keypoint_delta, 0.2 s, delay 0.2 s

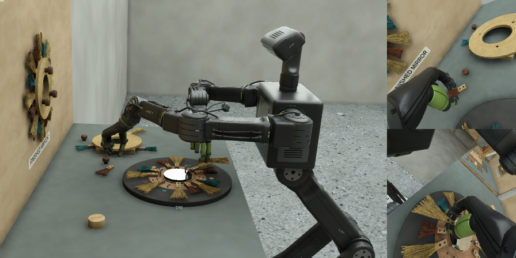R 76 651 1658, 1 100 0, 12 0 -99, 11, tips 16 34 124, 24 60 125, 6 59 125, -10 43 56, -22 42 51. L -255 663 1695, 1 100 0, 93 -1 -36, 21, tips 15 -29 124, 23 -65 125, 7 -65 125, -10 -41 66, -21 -39 59. Base. Camera 1580, 2 31 95, 100 -6 0

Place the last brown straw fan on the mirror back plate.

R500538479501500489495500511t501515495i499493498m500491496r500499500l500500500 L483541511493500501502499500t500500500m500500500r500500500l500500500 B500500500
